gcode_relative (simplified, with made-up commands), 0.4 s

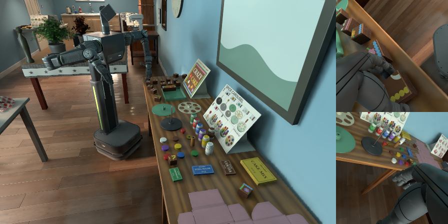R 392 -378 289, 0 0 -100, 100 0 0, 81, tips 13 -10 103, 18 89 104, 3 90 105, -11 90 102, -24 88 86. L 224 328 35, -14 18 -97, -58 78 23, 52, tips 13 -7 104, 20 -72 105, 6 -72 106, -8 -34 55, -18 -32 50. Base. Camera 1364 -1234 806, -42 74 -53, 87 50 2

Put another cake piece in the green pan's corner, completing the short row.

T2 G91 G1 X0.5 Y0.0 Z-0.2 A0.0 B0.0 C0.0 S37.9
T2 M100 (thumb) 0.0 -7.1 0.1
T2 M100 (index) 0.0 8.4 0.1
T2 M100 (middle) 0.0 8.9 0.0
